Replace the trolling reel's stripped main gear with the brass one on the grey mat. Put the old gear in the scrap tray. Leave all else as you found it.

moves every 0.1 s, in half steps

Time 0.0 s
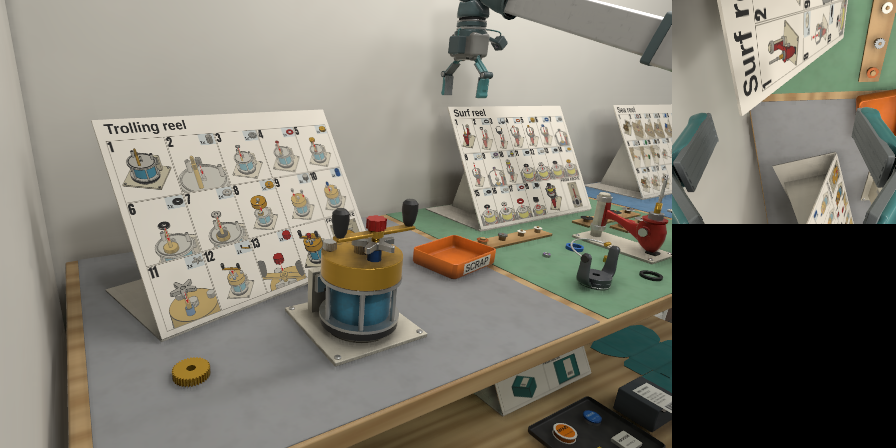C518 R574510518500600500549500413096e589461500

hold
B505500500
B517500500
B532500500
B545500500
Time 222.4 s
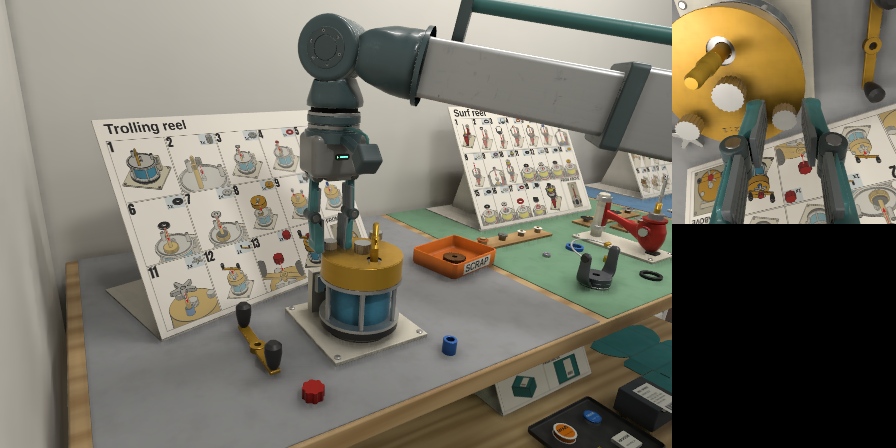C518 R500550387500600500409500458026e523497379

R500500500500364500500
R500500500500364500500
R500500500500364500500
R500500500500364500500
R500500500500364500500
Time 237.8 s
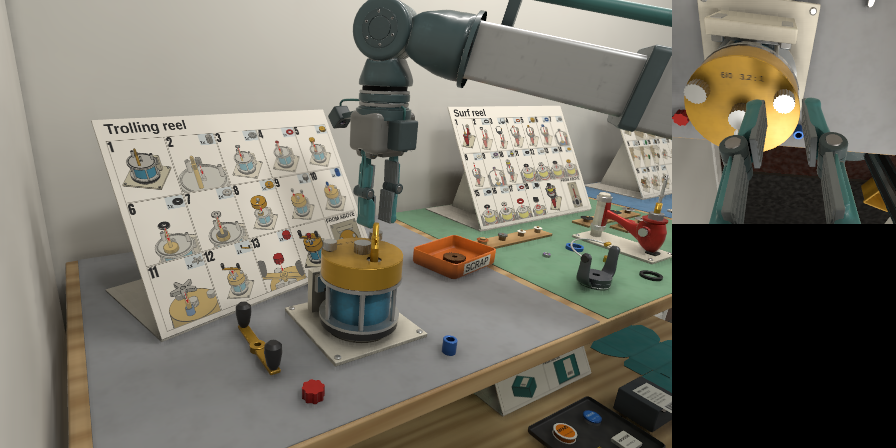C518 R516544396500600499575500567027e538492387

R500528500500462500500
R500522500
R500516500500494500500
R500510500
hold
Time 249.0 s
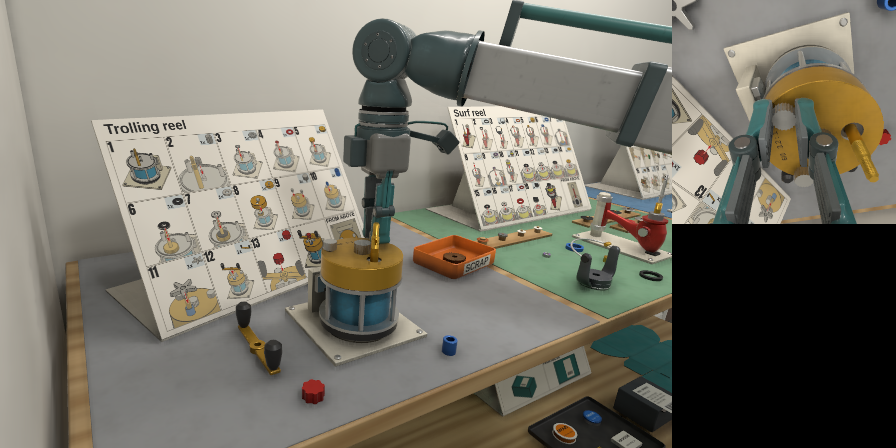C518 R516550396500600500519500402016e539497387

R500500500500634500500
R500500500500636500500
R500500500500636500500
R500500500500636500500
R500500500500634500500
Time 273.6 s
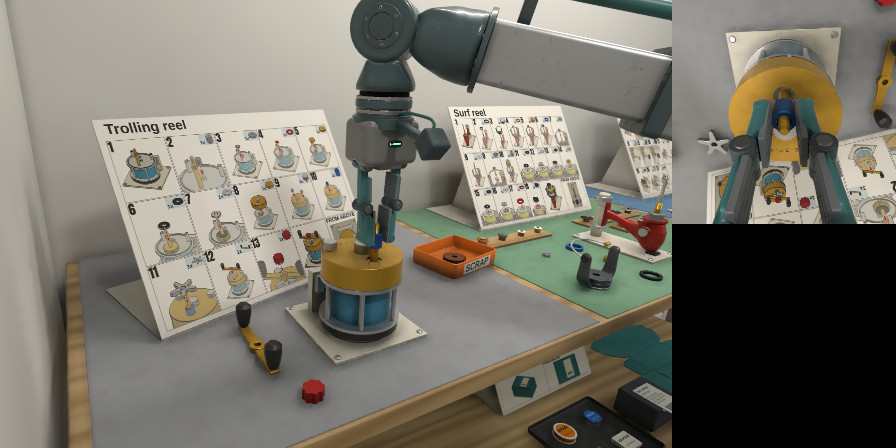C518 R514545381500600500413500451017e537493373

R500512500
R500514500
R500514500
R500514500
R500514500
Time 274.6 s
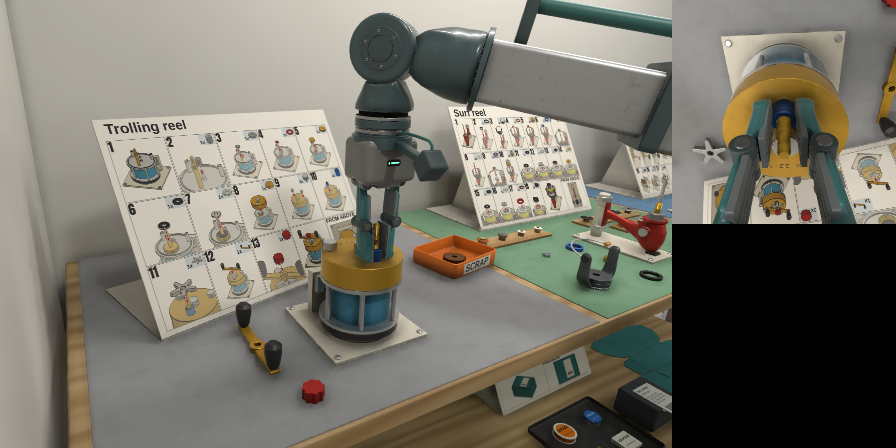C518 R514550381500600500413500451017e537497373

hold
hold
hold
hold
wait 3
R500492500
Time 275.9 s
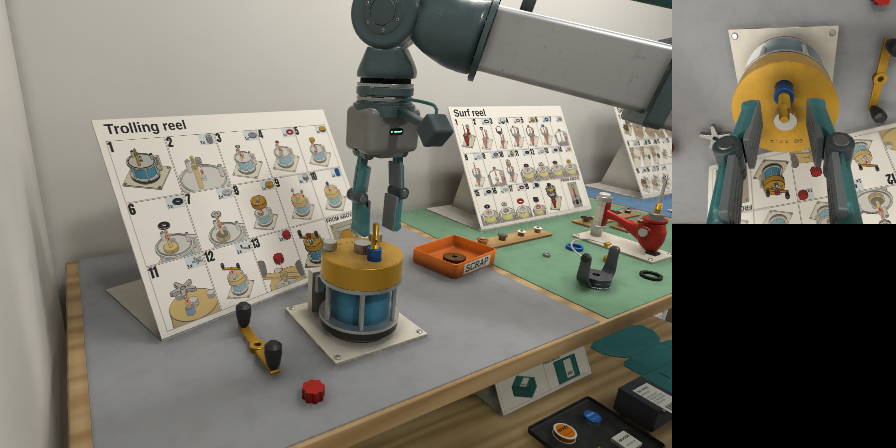C518 R514539381500600500413500450038e537490374

R509438533
R514466560
R521504589
R525530605
R527556611500502500500
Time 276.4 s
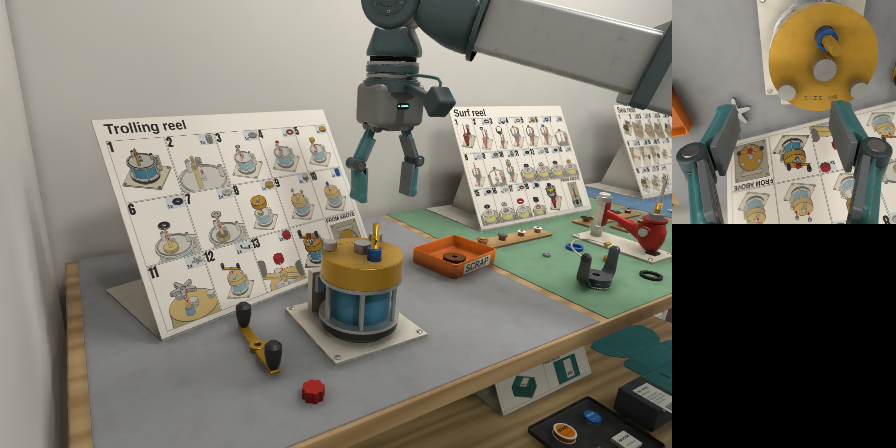C518 R518536397500600500413500450067e540484385

R527572609
R527582605
R526588601500500500500
R524592595
R521596587
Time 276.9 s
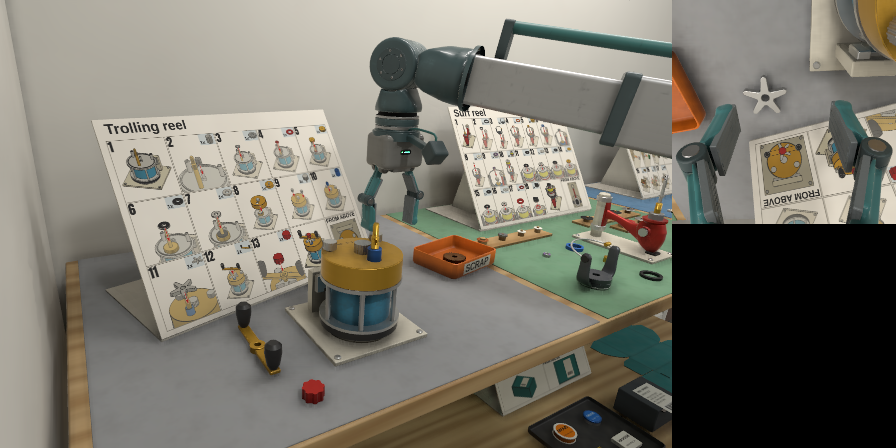C518 R524555419500600499413500451067e545500406

R516590564
R510578539
R506556519
R501538506
R500518502
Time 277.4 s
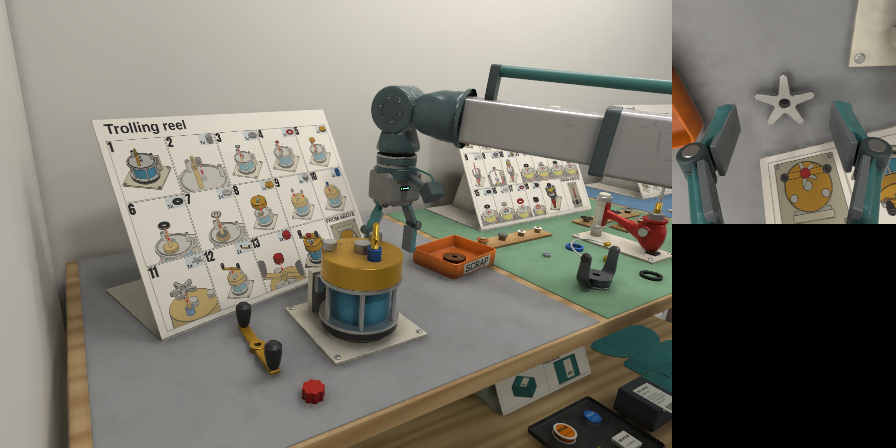C518 R525569426500600499413500451067e547513413

hold
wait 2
R497506506
R493512511
R492526515
R493536513
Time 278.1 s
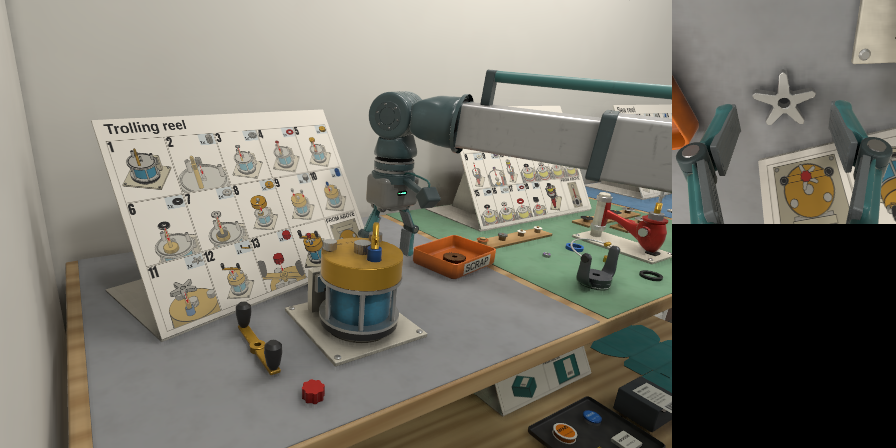C518 R525571428500600500413500451067e546516415

R495538508
R498532504
R500526502
R500520500
R500514500
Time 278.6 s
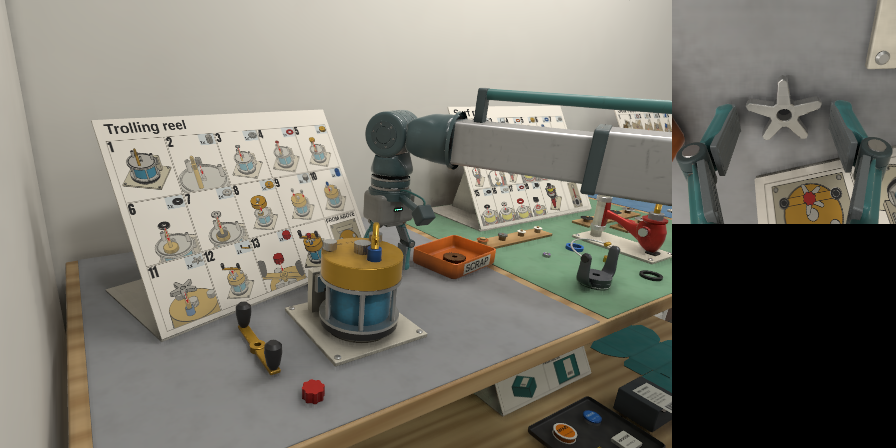C518 R524578429500600500413500451067e545522416

R500508500
R500504500
R500502500
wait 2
R500500500500500500481
hold
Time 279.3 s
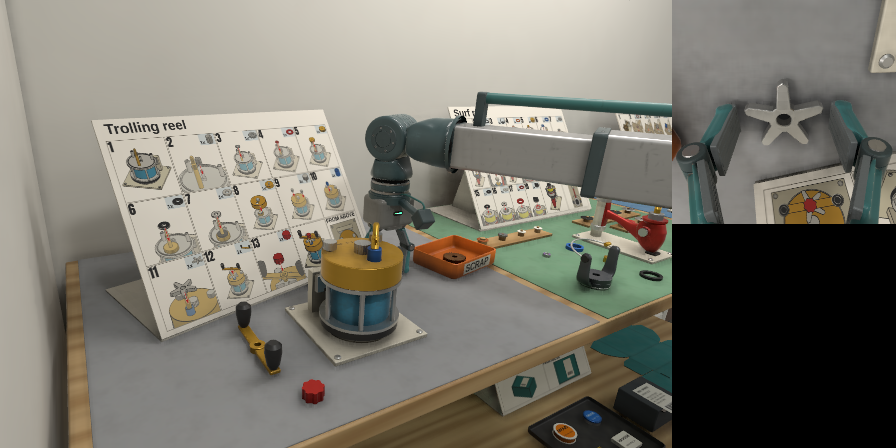C518 R524579429500600500413500451067e545523416

hold
hold
hold
hold
hold
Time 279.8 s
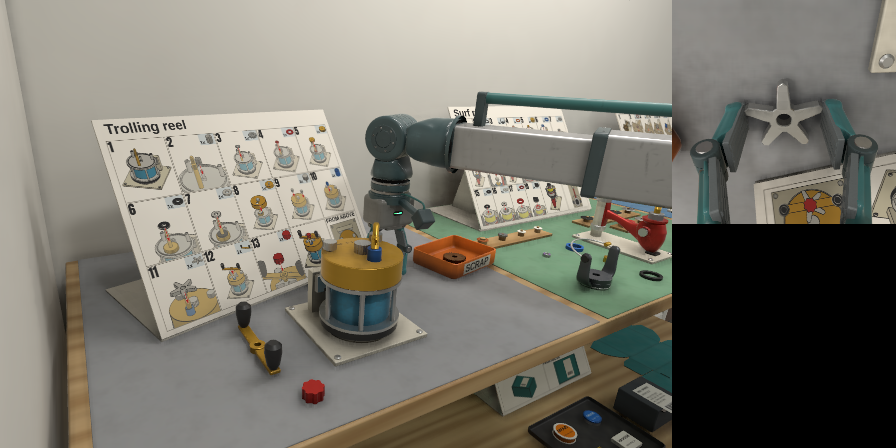C518 R524579429500600500413500451055e545523416

hold
R500496500500500500492
R500490500
R500476500
R500460500
R500446500
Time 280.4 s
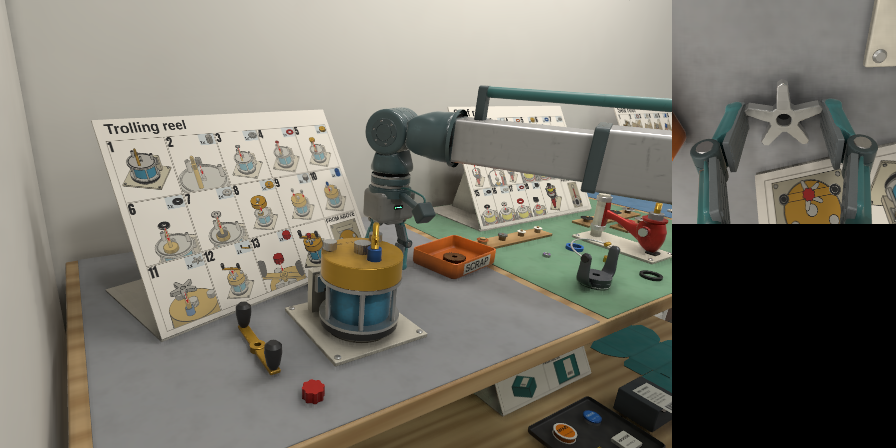C518 R524576429500600500413500451055e545519416

R500436500
R498432496502492500500
R497430488500478500500
R495430471500452500500
R491430453500422500500
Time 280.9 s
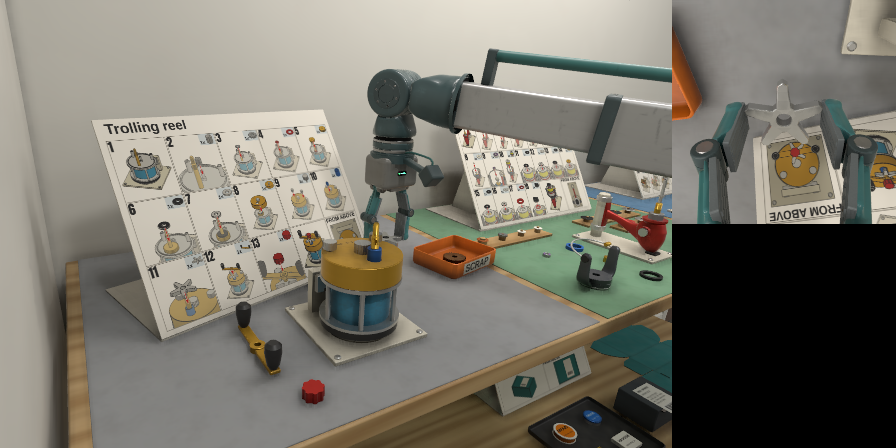C518 R524561427500600500419500441055e545507414

R488430436500396500500
R485430428500380500500
R486430424500372500500
R484430422500370500500
R484430422500368500500
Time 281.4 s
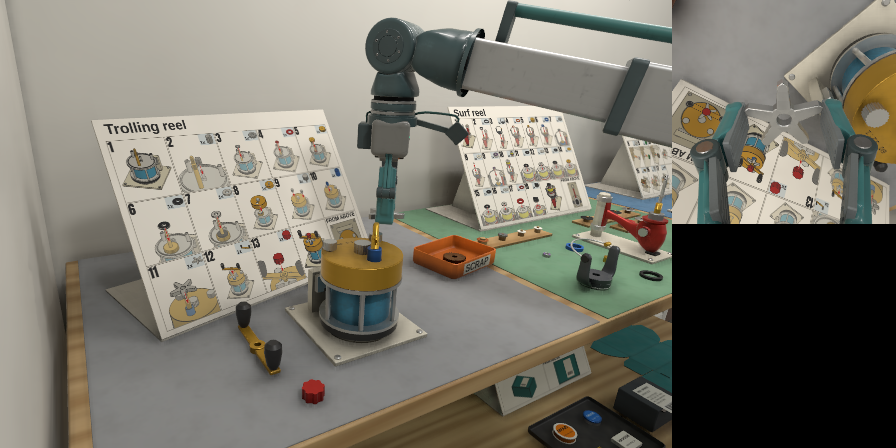C518 R520546412500600500493500400055e542493400

R484430422500368500500
R484438424500368500500
R486454422500368500500
R484472422500368500500
R486488422500368498500
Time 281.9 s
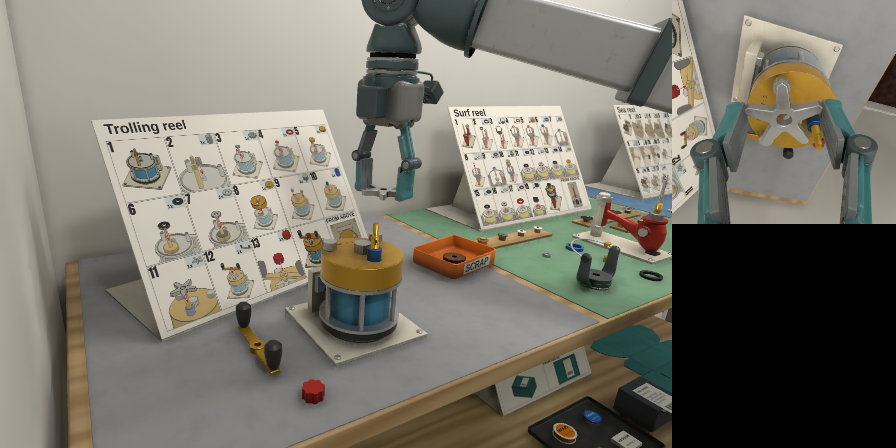C518 R517534397500600500573501432055e540483386

R485496426500374500500
R487500434498386500500
R489502449498410500500
R493508467500440500500
R496514481500468500500
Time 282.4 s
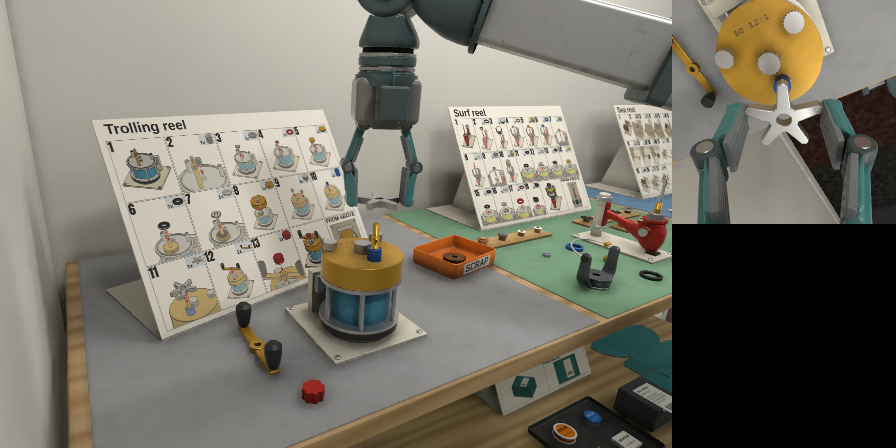C518 R514534382500600500599500513055e537483374

R499518494
R498516498
R500510500
hold
hold
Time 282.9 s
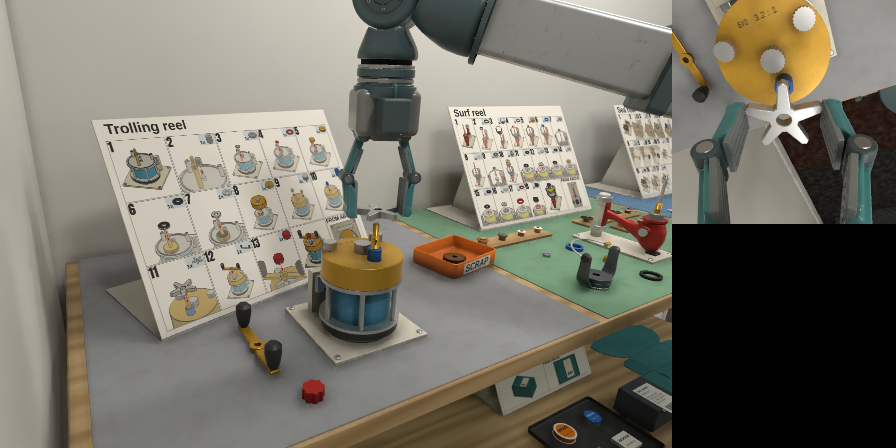C518 R514537381500600500598500519055e537486374

hold
R500502500500498500500
R500506500
R500510500
R500512500
R500514500
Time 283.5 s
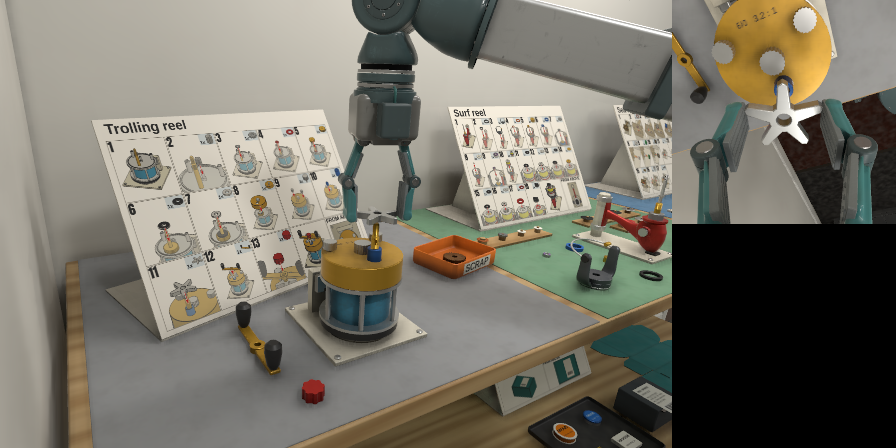C518 R514538381500600500598500520055e537487374

R500514500
R500514500
R500512500
R500512500
R500512500
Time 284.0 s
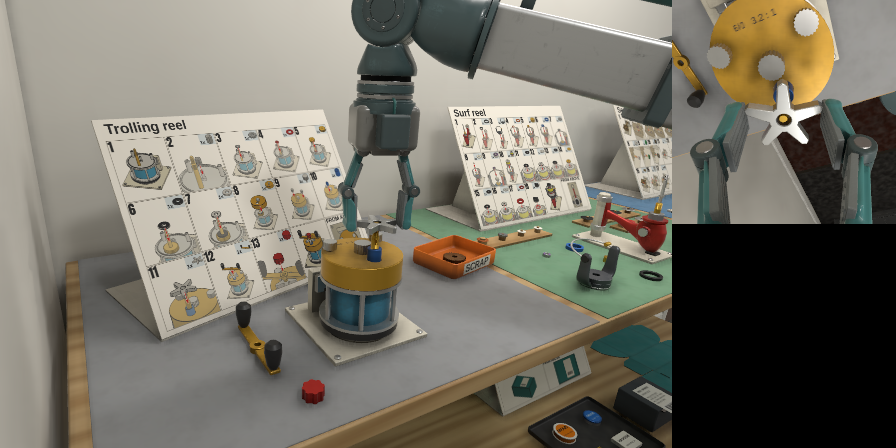C518 R514541381500600500598500519055e537489374

R500514500
R500514500
R500514500
R500512500
R500512500
